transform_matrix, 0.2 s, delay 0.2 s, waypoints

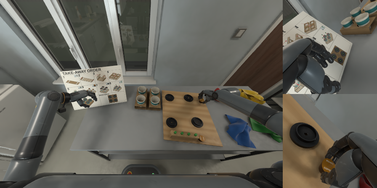R 605 -502 35, -1 0 -100, 99 12 -1, 28, tips 17 24 123, 26 70 125, 6 69 124, -13 40 64. L 508 341 134, 13 -21 -97, -77 60 -23, 44, tips 17 -17 124, 26 -77 124, 6 -77 124, -15 -77 121. Base. Head 0 49. Camera 128 0 653, 66 0 -75, 0 -100 0
right matrix: -0.120 0.993 -0.005 0.605 0.993 0.120 -0.002 -0.502 -0.002 -0.005 -1.000 0.035; gripper: 0.028; thumb: 0.017 0.024 0.123; index: 0.026 0.070 0.125; middle: 0.006 0.069 0.124; ring: -0.013 0.040 0.064
left matrix: -0.627 -0.768 0.130 0.508 -0.774 0.597 -0.210 0.341 0.084 -0.232 -0.969 0.134; gripper: 0.044; thumb: 0.017 -0.017 0.124; index: 0.026 -0.077 0.124; middle: 0.006 -0.077 0.124; ring: -0.015 -0.077 0.121
base: 0.000 0.000 0.000
head: 0.001 0.849

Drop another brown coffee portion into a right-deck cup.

right matrix: -0.120 0.993 -0.005 0.608 0.993 0.120 -0.002 -0.484 -0.001 -0.005 -1.000 0.067; gripper: 0.013; thumb: 0.018 0.035 0.121; index: 0.025 0.063 0.124; middle: 0.006 0.063 0.123; ring: -0.013 0.040 0.060
left matrix: -0.628 -0.768 0.129 0.507 -0.774 0.596 -0.214 0.341 0.087 -0.234 -0.968 0.134; index: 0.027 -0.077 0.124
head: -0.001 0.850
